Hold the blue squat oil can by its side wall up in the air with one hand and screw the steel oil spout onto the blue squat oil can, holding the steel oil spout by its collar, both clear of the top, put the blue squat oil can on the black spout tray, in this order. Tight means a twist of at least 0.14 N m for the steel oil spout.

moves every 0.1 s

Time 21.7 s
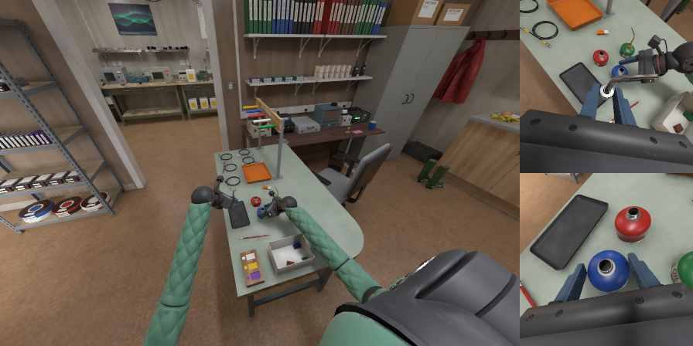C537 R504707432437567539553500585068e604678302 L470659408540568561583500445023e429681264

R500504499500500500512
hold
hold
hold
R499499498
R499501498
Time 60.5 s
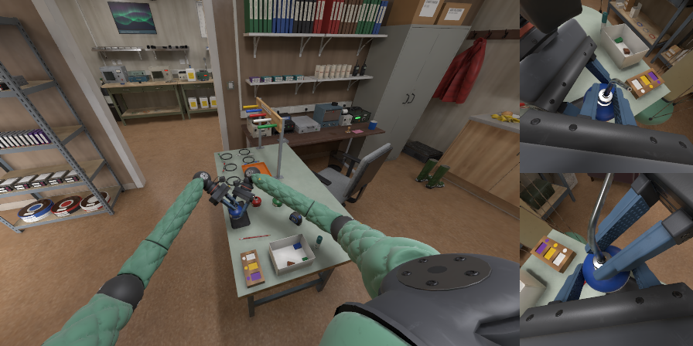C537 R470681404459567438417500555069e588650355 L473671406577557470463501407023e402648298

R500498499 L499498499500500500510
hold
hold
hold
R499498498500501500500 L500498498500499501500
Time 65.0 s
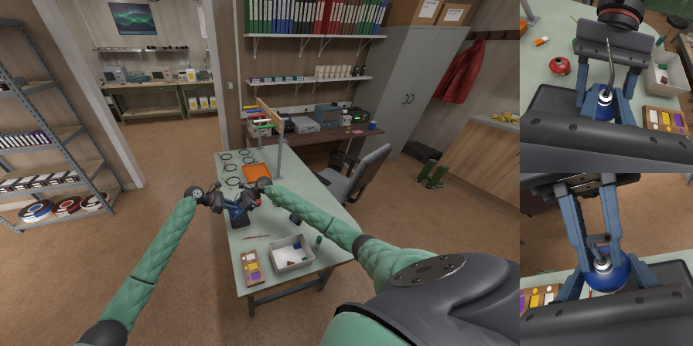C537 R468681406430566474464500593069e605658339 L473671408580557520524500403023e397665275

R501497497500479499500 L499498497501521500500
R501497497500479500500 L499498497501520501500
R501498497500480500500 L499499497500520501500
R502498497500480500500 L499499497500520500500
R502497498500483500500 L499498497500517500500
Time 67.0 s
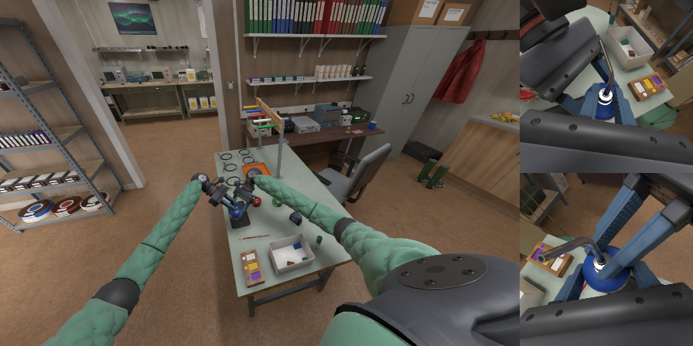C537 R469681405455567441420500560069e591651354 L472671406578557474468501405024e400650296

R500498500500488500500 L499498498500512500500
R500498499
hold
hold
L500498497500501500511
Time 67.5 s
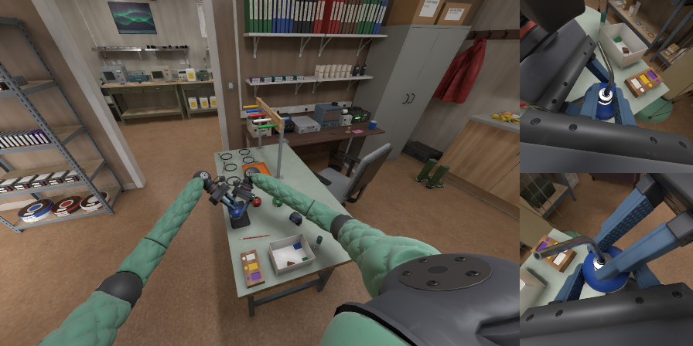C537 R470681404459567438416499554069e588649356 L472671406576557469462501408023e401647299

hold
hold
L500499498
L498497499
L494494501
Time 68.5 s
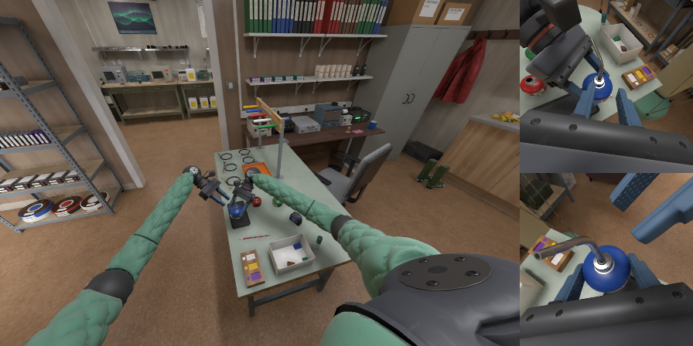C537 R469683407457566439418500558069e588650355 L459664408577557471465500406034e396643299

R499517520500515500500 L462492487500492500540
R499520525500518500500 L461493484500491500540
R499522527501519500500 L460494483500491499540
R499524525501518500500 L460494483500491499519
R499525519501516500500 L461494484500491500500
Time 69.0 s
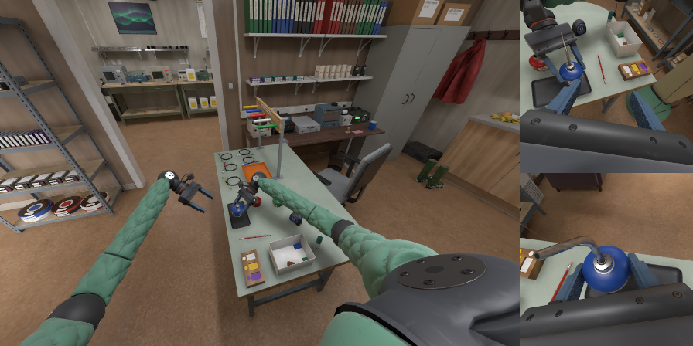C537 R469695420440566455440500580069e589653352 L439661400580557484481500402080e382648285

R500527514501513500500e488511493 L459494484500491500500e476501478
R500528506500508500500 L461494483500491500500
R499526501500505500500 L464495485500492500500
R499518500501504499500 L474496488500494499500
R500510499 L485496493500497499500
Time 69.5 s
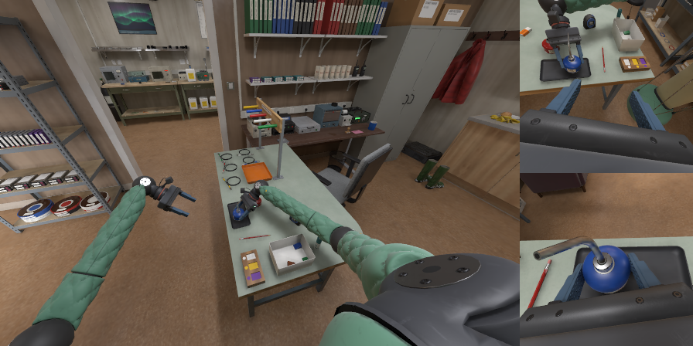C537 R469708423436567463450500587069e588657348 L422659394582557496495500400080e371650272

R501504499500501500500
L500498499500500500500
hold
hold
R499499498 L499499498
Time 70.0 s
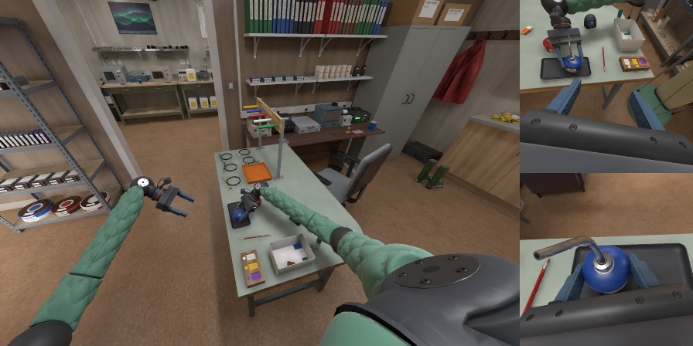C537 R469709423435567463450500587069e587658347 L421659394582557496495500400080e370650270

R499501498
R500503499
R500503499
R500503499
R500503499
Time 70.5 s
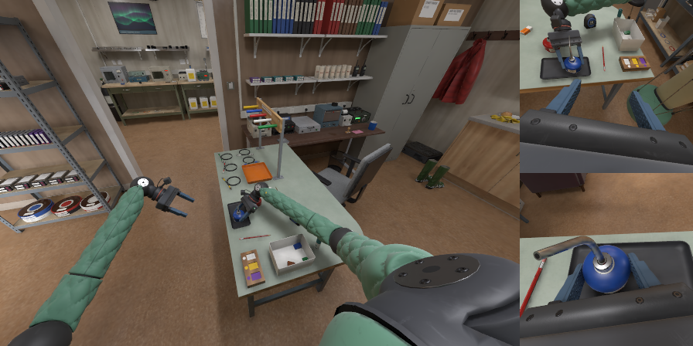C537 R469711423435567463450500587069e587658347 L421659394582557496495500400080e370650271

R500503499
R500503498
R500502498
R500498498
hold
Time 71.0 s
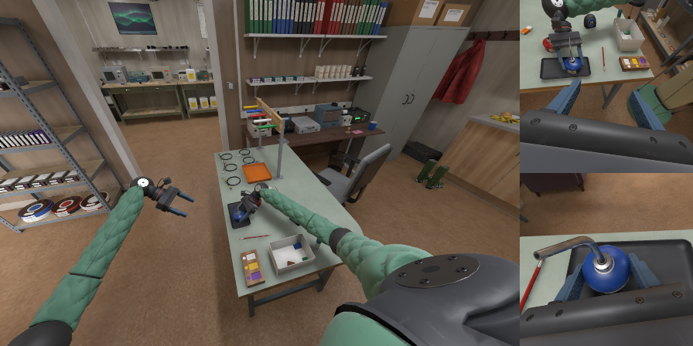C537 R469712423435567463451500587069e587659347 L421659394582557496495500400080e370650271

hold
hold
L500498498
hold
R500498499500500500513
hold
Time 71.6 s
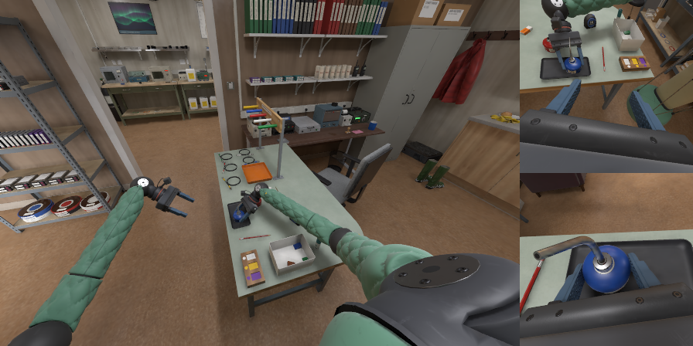C537 R469712423435567463450500587076e587658347 L421659393582557496495500400080e370650271

hold
hold
R500497499
R502494500
R505489502
R509483504
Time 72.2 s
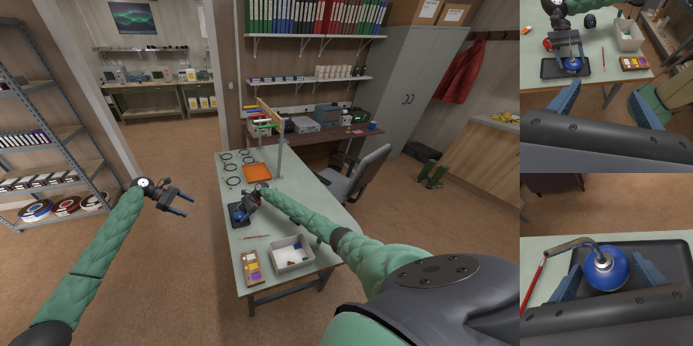C537 R470710424435567463450500587082e588658348 L421659393582557496495500400080e370650270

R512478505500500500518
R514472506
R514469507
R516463508
R517459508
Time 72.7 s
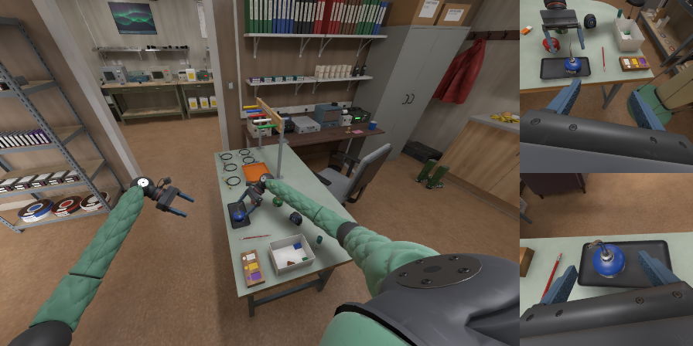C537 R478696428435567463451500587100e595652351 L421659393582557496495500400080e370650270

R517456509e506487511
R516458509e503488510
R512469506500500500500
R508479503
hold
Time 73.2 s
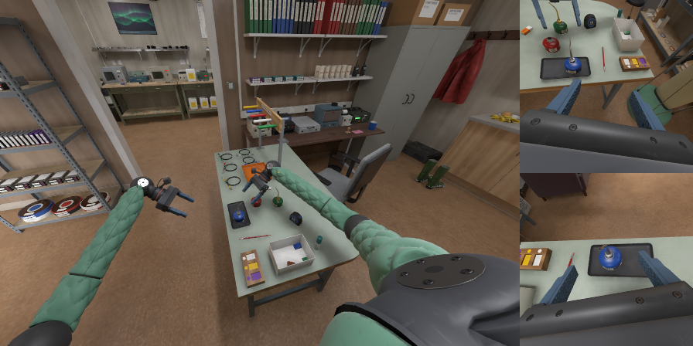C537 R485679432435567463451500587100e601646354 L421659393582557496495500400080e370650270

R501495499
hold
hold
hold
hold
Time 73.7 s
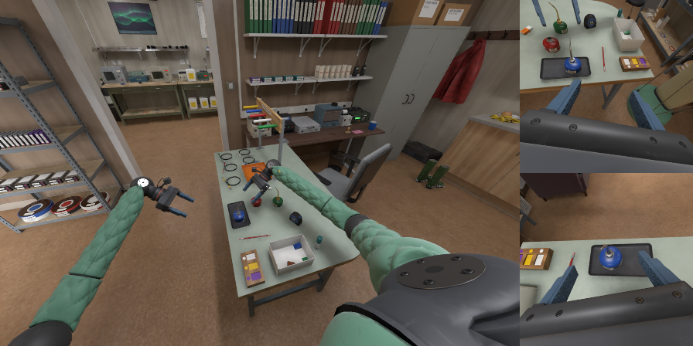C537 R485678432435567463451500587100e601646354 L421659393582557496495500400080e370650270

hold
hold
hold
hold
hold
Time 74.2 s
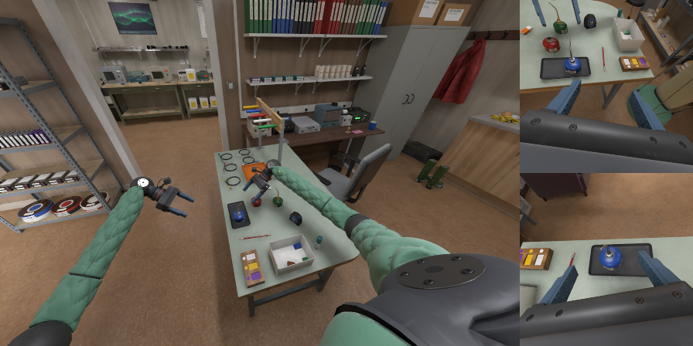C537 R485678432435567463451500587100e601646354 L421659393582557496495500400080e370650270

done
